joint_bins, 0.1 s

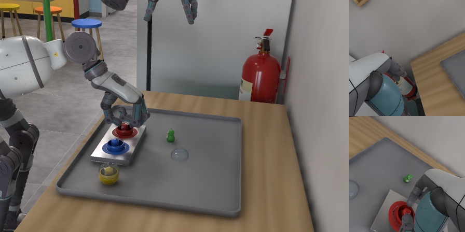R joints 12 40 -6 121 19 -73 34, 564 -359 802, 0 0 -100, 98 -17 0, 9, tips 24 37 134, 26 78 135, 9 54 87. L joints 71 21 -54 116 26 -107 60, 661 -34 1048, 0 0 -100, -100 0 0, 119, tips 21 14 152, 30 -130 154, 6 -130 154. Torso joints 510. Camera 719 -1364 1324, -2 90 -43, 100 4 5

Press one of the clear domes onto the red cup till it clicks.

128 129 128 129 129 126 128 21 128 128 128 128 128 128 128 128 128 128 128 128 128 128 128 128 255 128 128 128 128 128 128 128 128 128 128
